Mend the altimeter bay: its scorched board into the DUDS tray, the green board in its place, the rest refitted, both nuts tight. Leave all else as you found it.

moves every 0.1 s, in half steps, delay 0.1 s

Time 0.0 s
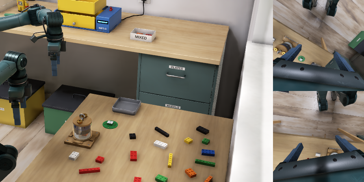C527 R401696572500600500492500600110e371653504 L421682645500600499491501600110e389646712

hold
B500500496
B501498485
B503496470
B505495456
B506494444
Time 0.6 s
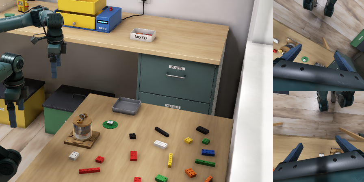C527 R398696564500600500499500600110e363653498 L423682635500600499499501600110e397646704

B506492435
B506491429
B507491426
B507491426
B506491430
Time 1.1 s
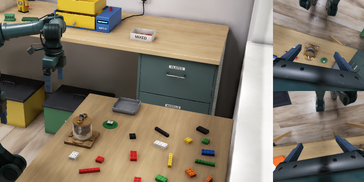C527 R383696539500600500525500597110e332653485 L426682602499600500524500597110e418646675

B505492437
B505494447
B504496459
B503497474
B501499488
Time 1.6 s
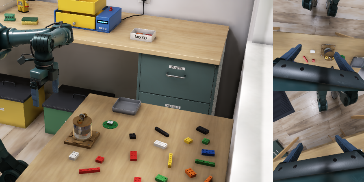C527 R369696525500600500542500591110e309653480 L422682579499600500541500591110e428646652

hold
hold
hold
hold
L513506503500482500460e498482507
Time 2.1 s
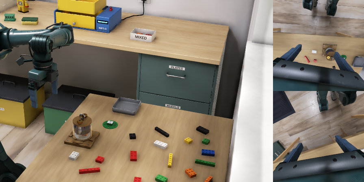C527 R369696525500600500542500591110e309653480 L422682578499600500541501591110e428646652

L528512509502464499460e498480517
L548518515502450499460e501494520
L565526520500442500460e504508520
L580532523500434500460
L586534523499432498467
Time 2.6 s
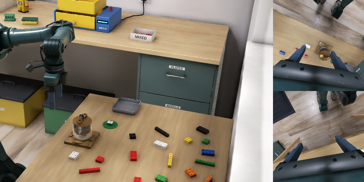C527 R369696525500600500542500591110e309653480 L438689583500600500490500600070e428645656

L581534524499434498500
L570532520499438498500
L550532514500446500500
L529526507500456500500
L513514503502474499500
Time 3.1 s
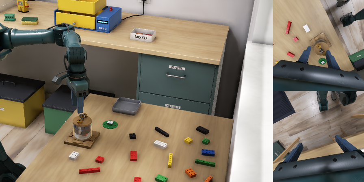C527 R369696525500600500542500591110e309653480 L452697587499600500444500583050e429649659

hold
hold
hold
L498512501499500498478
L497526503
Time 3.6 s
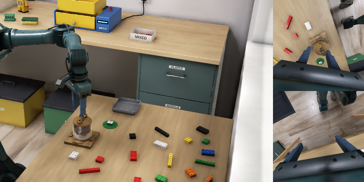C527 R369696524500600500542500591110e309653480 L452697587500600500443500582050e429650659

L495534504498500501500
L494528502
L497518503
hold
hold
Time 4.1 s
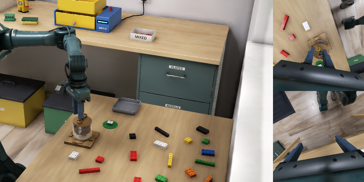C527 R369696525500600500542500591110e309653480 L451704588500600500443500582028e429653660

hold
L500504500
L500510500
L500522500
L500530500
L500532500
L500528500
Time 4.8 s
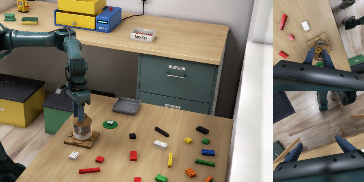C527 R369696525500600500542500591110e309653480 L451708588500600500443500582028e430655660

L500516500
hold
hold
L500500500500500500472
hold
hold
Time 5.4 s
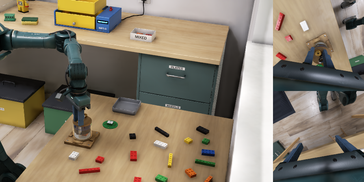C527 R369696525500600500542500591110e309653480 L452711588500600500443500582024e430656660

hold
hold
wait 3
L502500499500456500500
L503500497500412500500
L503500497500392500500
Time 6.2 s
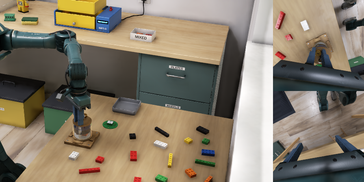C527 R369696525500600500542500591110e309653480 L452711587500600500421500561021e430656660

L503500497500390500500
L503500500500390500500e501492494
L503500500500392500500
L504500502502392499500
L504500502502398499500
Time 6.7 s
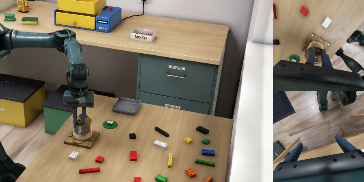C527 R369696524500600500542500591110e309653480 L453711587500600500403500476021e430655659

L501500502500434500500
L500500500499484498510
L497500500500546500504
L497500500500594500500
L496500498500618500500
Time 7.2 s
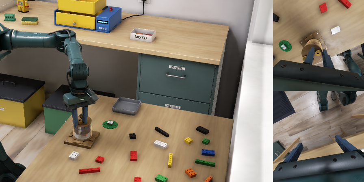C527 R369696525500600500542500591110e309653480 L453711587500600500408500462025e430656659

L496500498500622500500
L496500501500622500500
L497500503501622502500
L495500504501622502500
L497500503500614500500
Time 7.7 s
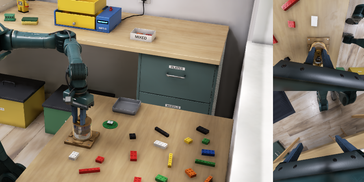C527 R369696525500600500542500591110e309653480 L452711588500600500432500574025e430656660

L498500504500572500500
L500500500500520500476
L502500499500456500500e501492494
L503500497500406500500
L503500497500382500500
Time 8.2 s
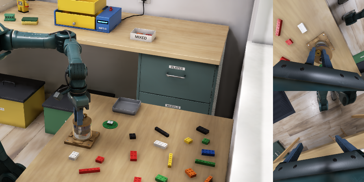C527 R369696524500600500542500591110e309653480 L452711588500600500431500572021e430656660

L503500497500378500500
L503500497500378500500
L504500499499378498500
L503500500500378497500
L504500502500386500500e500494497
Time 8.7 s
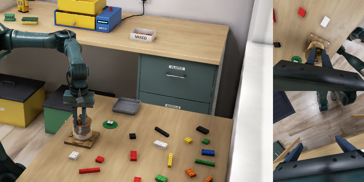C527 R369696525500600500542500591110e309653480 L453711587500600500402500481021e430656659

L503500500500426500500
L500500500500480500510
L497500500502544499504
L497500500500594500500
L496500498500618500500
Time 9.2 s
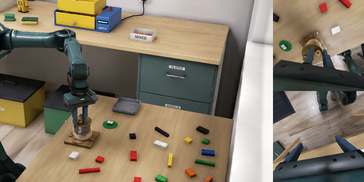C527 R369696524500600500542500591110e309653480 L453711587500600500408500462025e430655659

L496500501500622500500
L496500501500622500500
L497500503501622502500
L497500503501622502500
L497500503501614502500
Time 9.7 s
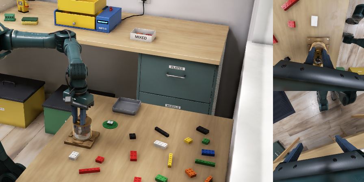C527 R369696525500600500542500591110e309653480 L452711588500600500425500566025e430656660

L497500503500572500500
L498500501500520500476
L502500499500456500500
L503500497500406500500e499492498
L505500496500382500500
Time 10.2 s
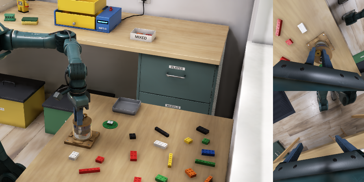C527 R369696525500600500542500591110e309653480 L451711588500600500439500579021e430656660

L504500499500378500500
L504500499499378498500
L504500499499378498500
L506500501500376500500
L504500502500386500500
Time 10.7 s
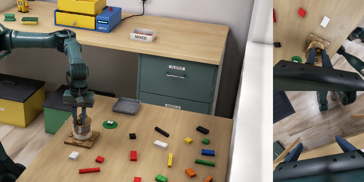C527 R369696525500600500542500591110e309654480 L453711587500600500402500481021e430656659

L501500502502428499500
L500500500502480499510
L497500500500544500504
L497500500500594500500
L497500500500618500500
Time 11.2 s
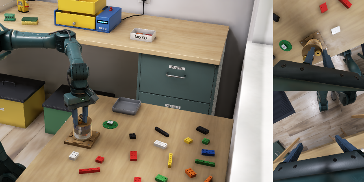C527 R369696525500600500542500591110e309654480 L453711587500600500408500462025e430656659

L494500499500622500500
L493500501501622502500e500496500
L496500501501622502500
L497500503500622500500
L498500504500614500500
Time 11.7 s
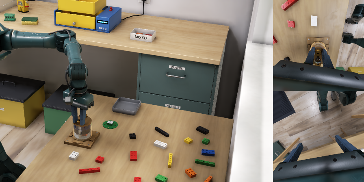C527 R369696524500600500542500591110e309654480 L452711587500600500432500574025e430656660

L498500504500572500500
L500500500500520500475
L502500499500456500500
L503500497500406500500
L503500497500382500500
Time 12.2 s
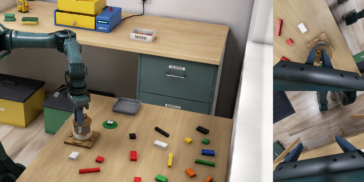C527 R369696524500600500542500591110e309654480 L452711588500600500431500572021e430656660

L503500497500378500500
L504500499500378500500e499490498
L504500499500378500500
L504500502499376498500
L504500502499386498500
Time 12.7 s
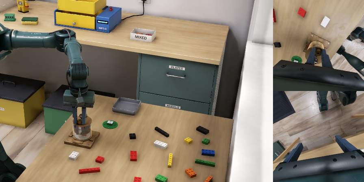C527 R369696524500600500542500591110e309654480 L453711587500600500402500481021e430655659

L501500502500428500500
L500502500500472500500
hold
hold
L497502500500550500510
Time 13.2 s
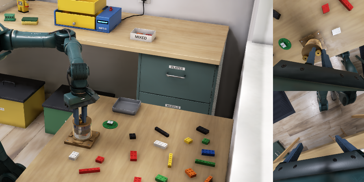C527 R369696525500600500542500591110e309654480 L453711587500600500419500441021e430655659

L496502498501598502505
L496502501501620502500
L497498500500622500500
L496498501500622500500
L496500501500622500500
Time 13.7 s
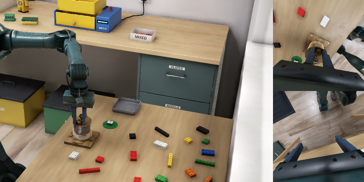C527 R369696525500600500542500591110e309654480 L452711587500600500404500527026e430656659

L497500503500622500500
L498500504500614500500
L497500503501572502500
L500500500501520502475
L502500499500456500500
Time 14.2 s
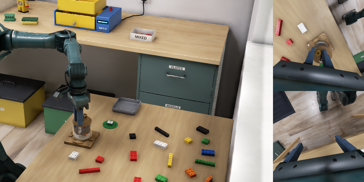C527 R369696525500600500542500591110e309654480 L451711588500600500458500591026e430656660

L503500497499406498500e501492494
L503500497499382498500
L503500497500378500500
L504500499500378500500
L504500499499378498500
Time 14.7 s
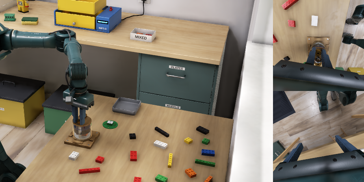C527 R369696524500600500542500591110e309653480 L452711587500600500401500514021e430656659

L504500499499378498500
L504500502499386498500
L503500500500426500500
L500500500502480499510
L499500498502544499505
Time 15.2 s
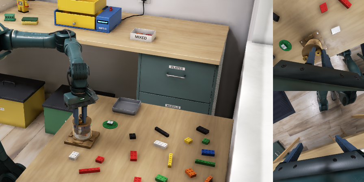C527 R369696525500600500542500591110e309653480 L453711587499600500419499442021e430656659

L497500500500594500500
L497500500500618500500
L496500501500622500500e500494503
L496500501500622500500
L496500501500622500500
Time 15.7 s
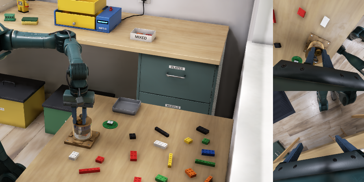C527 R369696525500600500542500591110e309653480 L452711587500600500404500527026e430655660

L497500503500622500500
L497500503500614500500
L497500503500572500500
L498500501501520502475
L502500499500456500500
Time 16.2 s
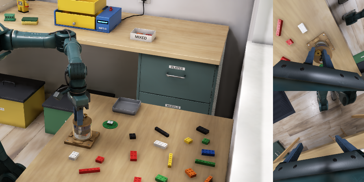C527 R369696525500600500542500591110e309653480 L451711588500600500458500591026e430656660

L503500497500406500500
L503500497500382500500
L503500497500378500500
L504500499500378500500
L504500499500378500500e499490498
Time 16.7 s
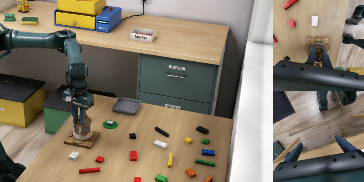C527 R369696525500600500542500591110e309653480 L452711587500600500403500525021e430656659

L504500502499378498500
L504500502500386497500
L503500500500426500500
L500500500500480500510
L497500500500544500505
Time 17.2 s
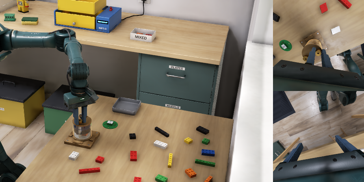C527 R369696525500600500542500591110e309654480 L453711587500600500418500443025e429655659

L497500500500594500500
L496500498500618500500
L496500498500622500500
L496500501500622500500
L497500503500622500500
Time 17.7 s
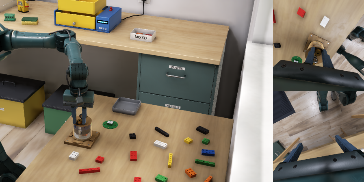C527 R369696525500600500542500591110e309654480 L452711587500600500404500527026e430656660

L497500503500622500500
L497500503500614500500
L498500504500574500500
L500500503500520500475
L502500499500454500500
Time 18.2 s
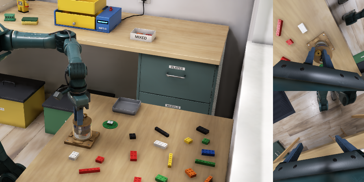C527 R369696525500600500542500591110e309654480 L451711588500600499459501591026e430656661

L502500496500406500500e499492496
L503500497500382500500
L503500497500378500500
L504500499500378500500
L504500499500378500500
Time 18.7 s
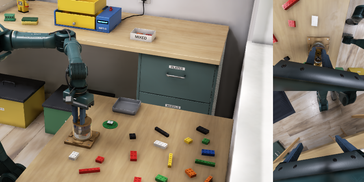C527 R369696525500600500542500591110e309654480 L452711587500600500403500525021e430655660

L506500501500378500500
L504500502500386500500
L501500502500426500500
L500500500500480500510
L497500500500544500504
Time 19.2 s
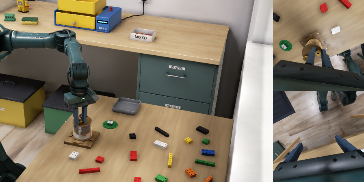C527 R369696525500600500542500591110e309654480 L453711587500600500419500442021e430655659

L496500498500594500500
L496500498500618500500
L497500500500622500500e500494503
L496500501500622500500
L497500503500622500500
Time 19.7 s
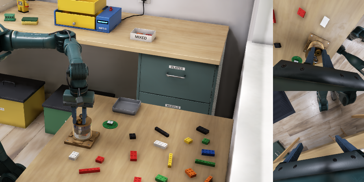C527 R369696524500600500542500591110e309653480 L452711587500600500404500527025e430655660

L497502503501622502500
L497500503501614502500
L497498503500572500500
L498500501500520500475
L502500499500456500500
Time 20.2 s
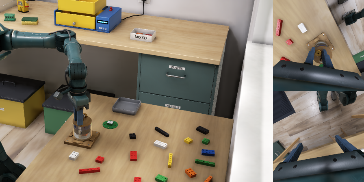C527 R369696525500600500542500591110e309654480 L451711588500600500458500591025e430656660

L503500497500406500500
L503500497500382500500
L503500497500378500500
L504500499499378498500
L504500499499378498500e500494497
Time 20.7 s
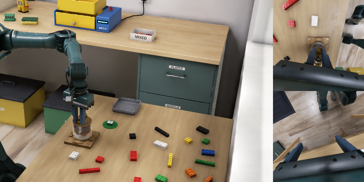C527 R369696524500600500542500591110e309654480 L452711587500600500403500525021e430656659

L504500502500378500500
L504500502500386500500
L503500500500426500500
hold
L500500500
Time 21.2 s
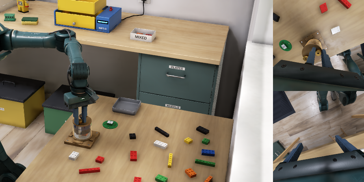C527 R369696525500600500542500591110e309653480 L453711587499600500419499442021e430655659

hold
L500500500502508499510
L497500500502548499504
L497502500500594500500
L496502501500618500500
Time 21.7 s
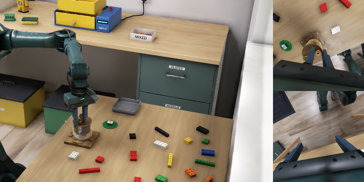C527 R369696525500600500542500591110e309653480 L453711587500600500404500472025e430655659

L494500499500622500500
L494498499500622500500
L496500501501622502500
L498502504501622502500
L498500504501614502500
